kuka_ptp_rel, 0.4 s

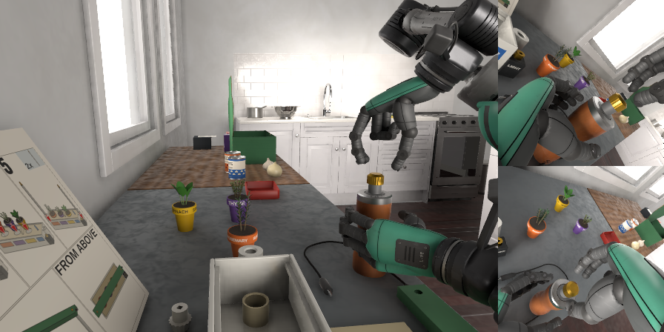R joints 146 28 -108 121 95 -104 131, 436 -97 203, 4 -5 -100, 65 -76 6, 42, tips 15 18 124, 24 75 125, 6 75 126, -10 40 66, -21 39 59. L joints 24 31 -38 122 68 -24 56, 438 -88 108, -17 -98 -3, -99 17 1, 72, tips 15 -3 125, 21 -90 126, 4 -90 125, -12 -91 122, -27 -91 109. Torso joints 165. Base. Camera 679 413 299, -5 -98 -20, -100 6 -1

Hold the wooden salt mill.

R: PTP_REL {A1 -0.02, A2 -0.08, A3 0.00, A4 -0.07, A5 0.01, A6 -0.01, A7 0.00}
L: PTP_REL {A1 -0.70, A2 -9.58, A3 -2.77, A4 -2.44, A5 -12.03, A6 -2.73, A7 4.43}
L: GRIP(40.3)
L: SET_thumb({thumb_x 0.1, thumb_y -13.3, thumb_z 0.1})
L: SET_index({index_x 0.0, index_y 16.4, index_z 0.0})
L: SET_middle({middle_x 0.0, middle_y 16.7, middle_z 0.1})
L: SET_ring({ring_x 0.0, ring_y 16.3, ring_z 0.0})
L: SET_little({little_x 0.4, little_y 14.9, little_z -0.2})
